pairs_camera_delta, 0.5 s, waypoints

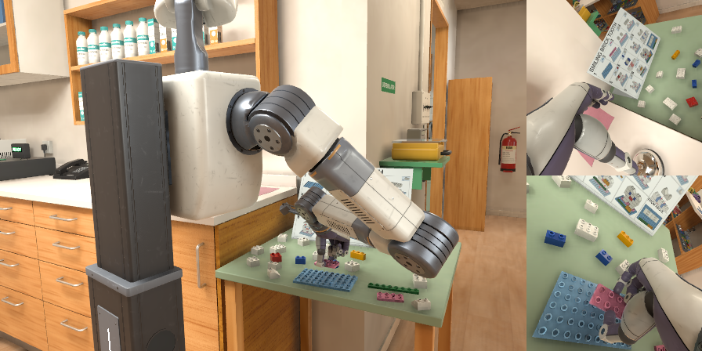R 185 253 1098, 3 99 13, 63 -12 77, 18, tips 17 21 107, 18 63 108, 6 44 66, -10 41 60, -21 40 54. L -121 -113 1333, 3 99 13, -92 8 -38, 96, tips 15 12 123, 21 -106 124, 4 -106 125, -13 -107 122, -28 -104 102. Base. Camera 447, -3 -99 -14

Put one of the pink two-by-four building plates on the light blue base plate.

R: position x=-46 y=+26 z=-6 rotation rx=-0.2 ry=-12.8 rz=-1.4 grip=-15 thumb thumb_x=+0 thumb_y=+1 thumb_z=-1 index index_x=+1 index_y=-4 index_z=-2 middle middle_x=+0 middle_y=+0 middle_z=+0 ring ring_x=+0 ring_y=+0 ring_z=+0 little little_x=+0 little_y=+0 little_z=+0 | L: position x=+0 y=+0 z=+0 | base forward=+0 left=+0 turn_left=+0.0
